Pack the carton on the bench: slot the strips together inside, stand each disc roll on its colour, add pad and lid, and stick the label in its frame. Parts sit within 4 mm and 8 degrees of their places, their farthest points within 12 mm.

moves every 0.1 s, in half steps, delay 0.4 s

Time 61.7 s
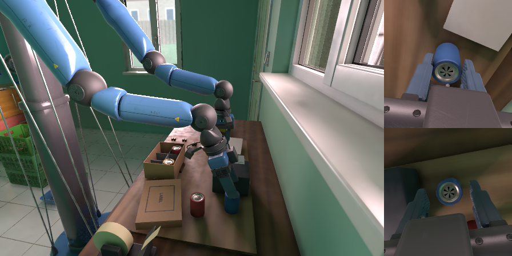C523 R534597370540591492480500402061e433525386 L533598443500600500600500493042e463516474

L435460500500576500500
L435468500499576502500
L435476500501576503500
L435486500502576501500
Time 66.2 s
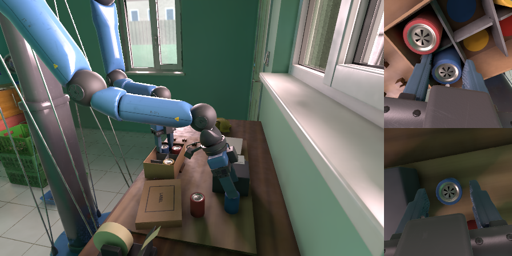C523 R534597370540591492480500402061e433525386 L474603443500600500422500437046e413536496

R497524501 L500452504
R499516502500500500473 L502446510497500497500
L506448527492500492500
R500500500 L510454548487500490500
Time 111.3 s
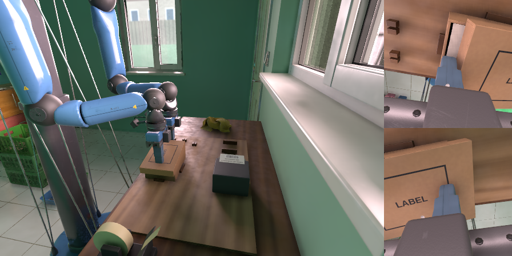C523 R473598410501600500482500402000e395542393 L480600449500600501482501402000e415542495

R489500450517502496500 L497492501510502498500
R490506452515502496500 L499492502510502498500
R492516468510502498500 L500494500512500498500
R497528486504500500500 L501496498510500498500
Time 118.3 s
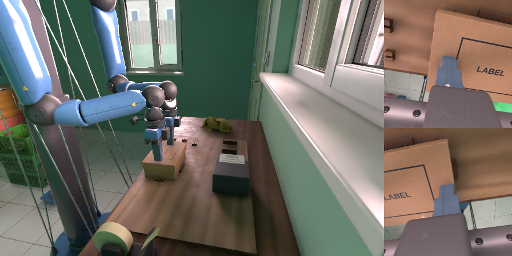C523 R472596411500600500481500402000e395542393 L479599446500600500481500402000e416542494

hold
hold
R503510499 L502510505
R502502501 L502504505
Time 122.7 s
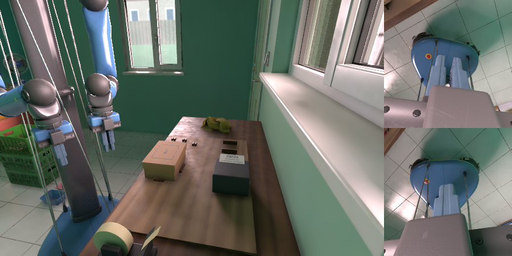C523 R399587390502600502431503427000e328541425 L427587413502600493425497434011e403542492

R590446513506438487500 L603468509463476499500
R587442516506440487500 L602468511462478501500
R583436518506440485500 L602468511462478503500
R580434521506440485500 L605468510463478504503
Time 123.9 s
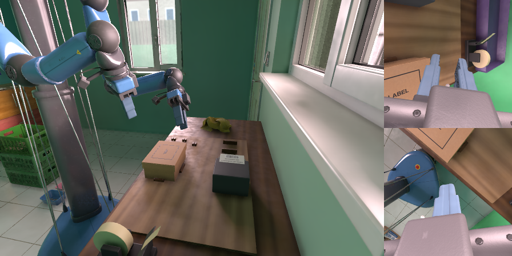C523 R456550400510596526561515422000e377516410 L494567419517564425464433435025e411542493

R528446521503466488500 L600462515459492515500
R516466513501480492500 L598464514461492514500
R506484507502490496500 L594466514464494513500
L581470513467496512500
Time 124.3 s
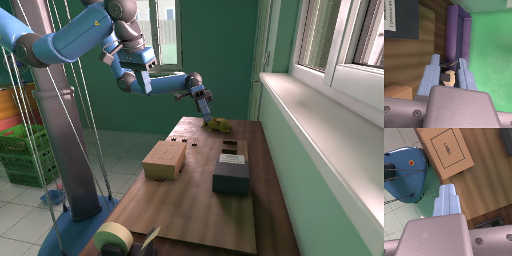C523 R470530408510594533591505459000e389502409 L520559422521538410479411458025e427539491

L559478510476496511500
L536488507486498507500
L516494503
L504496502497500501500
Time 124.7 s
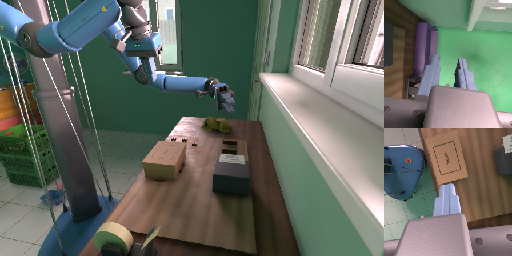C523 R473524411510593536596501472000e394494409 L541551425522512403490402485025e448530491

L498500499
hold
hold
hold
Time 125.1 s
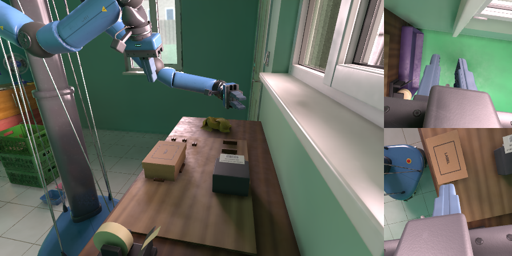C523 R473524410510593536596501472000e394494409 L549548426523504403495400495025e459522491

hold
hold
L498500499
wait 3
R500502500 L500502500
R500510500e500512500 L500508500e498512499
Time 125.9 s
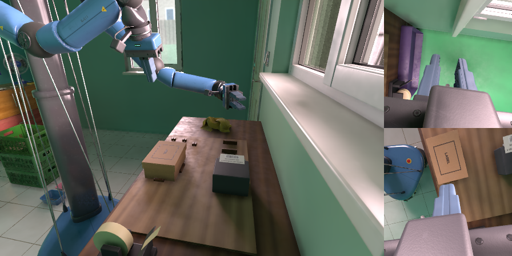C523 R473524410510593536596501472000e394494409 L548549426523503403495400495025e459522491

R500520500e500524500 L500520500e498524499
R500532500e500536500 L500532500e498536499
R500540500e500542500 L500540500e500542500
R500550500e497548501 L500548500e500542500
R500552500e497548501 L500554500e504538500
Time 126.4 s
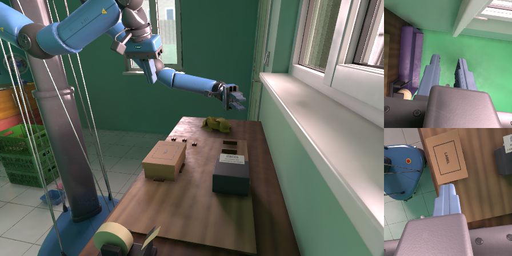C523 R473526410510593536596501472000e394495409 L548550426523503403495400495025e459522491

R499550502e497548501 L500550500e504538500
R499544502e497546501 L500544500e500542500
R500540500e500544500 L500540500e497544501
R500542500e498544499 L500544500e498544499
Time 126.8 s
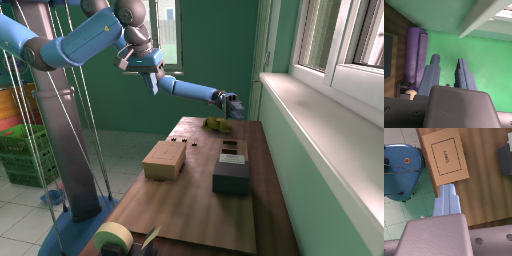C523 R473536410510593536596501472000e394504409 L548560426523503403495400495025e459531491

R500544500e498546499 L497546501e498544499
R500544500e498546499 L500542500e497544501
R500542500e498544499 L500540500e497544501
R498542499e498546499 L500544500e498544499
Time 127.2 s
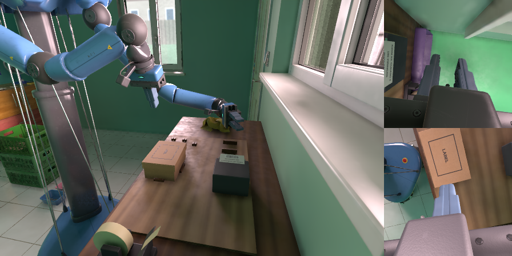C523 R473546410510593536596501472000e394514409 L549570426523503403495400495025e460540491

R498544499e498546499 L497546501e500544500
R500544500e498544499 L500542500e498544499
R500542500e500544500 L500542500e498544499
R500540500e500544500 L500540500e498544499
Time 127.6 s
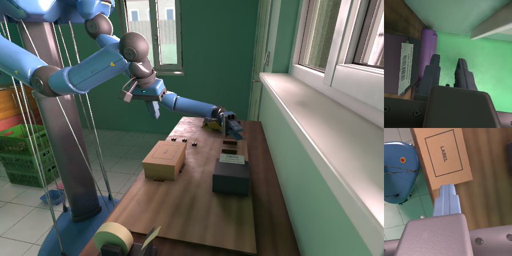C523 R473556410510593536596501472000e393524409 L549580426523503403495400495025e460550491

R500540500e500544500 L500540500e497544501
R499534502e500542500 L500534500e496548500
R499524502e500536500 L500526500e493542501
R500514500 L499514502e496524500
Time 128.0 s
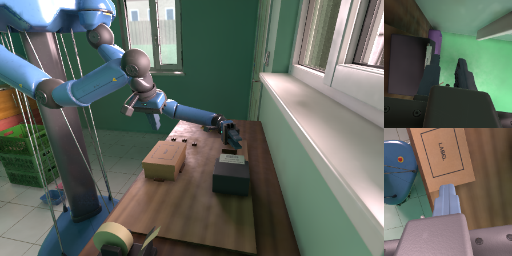C523 R473565410510593536596501472000e393534409 L548590426523503403495400495025e460560491

Le497506501
hold
L498500499
hold
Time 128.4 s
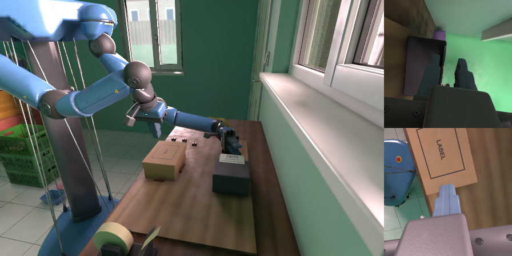C523 R473572411510593536596501472000e394542409 L549596426523503403495400495025e459570491

hold
R498508495 L502498490
R496518489 L502498479
R493532480501500498500 L505498467
R492544473 L508500462
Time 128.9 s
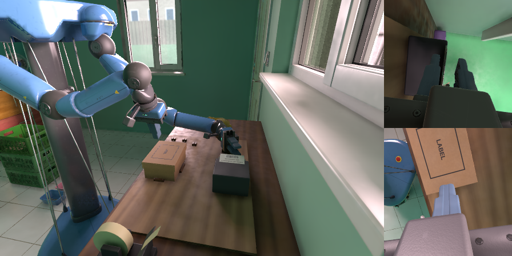C523 R473572410510593536596501472000e394543409 L548597426523503403495400495025e459570491

R492550468 L506502466
R492548468498500499500 L505502474503500499475
R494536478
R497520488 L501498498
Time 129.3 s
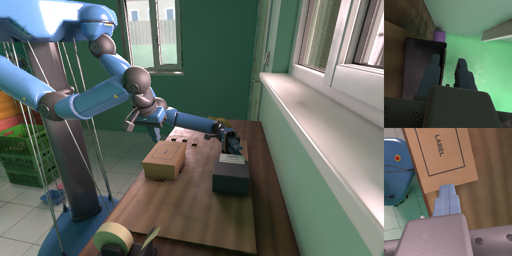C523 R472576408510593536596500472000e393545408 L549597422523503403495400496025e461569489

R498508495
hold
L500500500
hold
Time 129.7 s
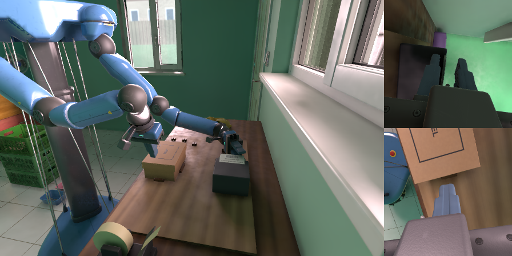C523 R471586402511593536596500472000e390548406 L550597416523504403495400494025e463567486

hold
hold
hold
L500492500
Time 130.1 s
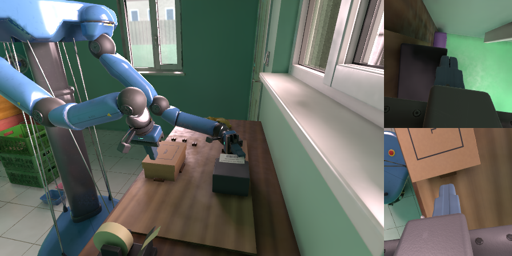C523 R471587401511593536596500472000e390548405 L550597416523504403495400494000e463567486

L500480500
L500464500
L497456501500498500500
L486458503500490500500
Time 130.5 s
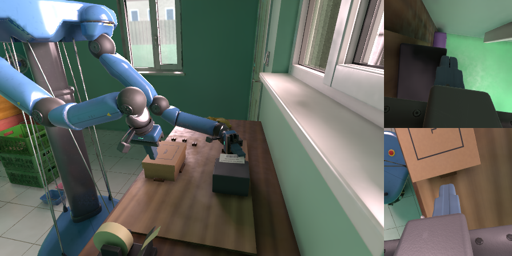C523 R471587401511593536596500472000e390548405 L550597416523504403495400494000e463567486

L472464505500482500500
L454478511502472501500
L444490513504466500500
L435496515504460500500
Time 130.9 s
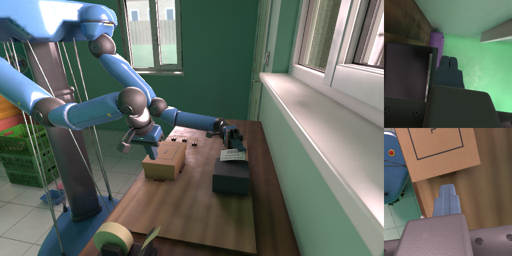C523 R471587401511593536596500472000e390548405 L550591416523504403495400494000e460570487

L424498520504452500500
L423498523504452500500
L437494521503462499500
L452494514501470498500
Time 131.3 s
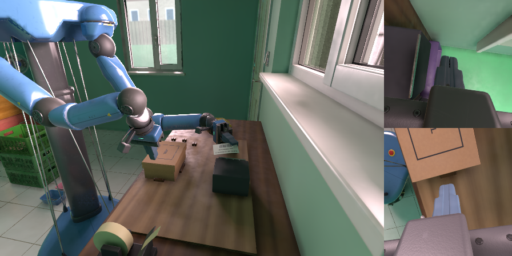C523 R471587401511593536596500472000e390548405 L542585418542507409497400491000e439583488

L458500512503472499500
L460502513503474499500
L462498512503476499500
L465498511503478499500
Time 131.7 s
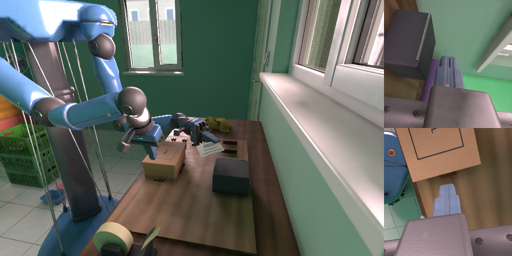C523 R470587401511593536596500472000e390548405 L526585423569510428501401487000e412590493

L466498509502480501500
L467500510502480501500
L468502513502480501500
L461500514503476499500
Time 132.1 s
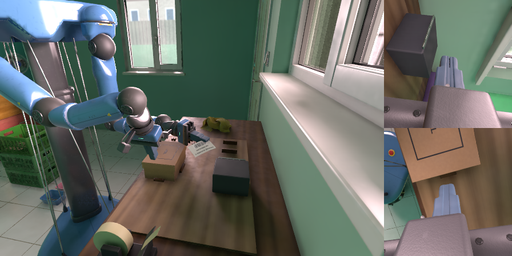C523 R471587401511593536596500472000e390548406 L517585426582511443503401485000e400591497

L454498517503472499500
L451496518503470499500
L444496519503466499500
L428496526505456498500
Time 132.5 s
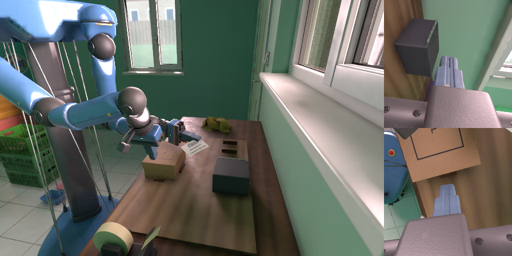C523 R471587401511593536596500472000e390548405 L510585428589512456505401484000e395591502

R499500502 L413498530507448499500
R502500510 L409498530504446500500
R505500524 L415504526504452500500
R507500540 L437518519504464500500
